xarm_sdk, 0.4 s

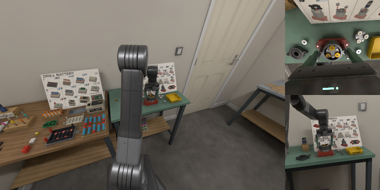R 536 -266 930, 0 0 -100, 9 -100 0, 96. Base. Camera -84 -23 1427, 78 -21 -59, -26 -97 0
arm.set_servo_cartesian([535.6, -266.2, 929.6, -179.9, 0.1, 5.1])
arm.set_gripper_position(744)
base.move(0.0, 0.0, 0.0)

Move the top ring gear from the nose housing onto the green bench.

arm.set_servo_cartesian([535.3, -265.6, 936.6, -179.9, 0.2, 5.1])
arm.set_gripper_position(666)
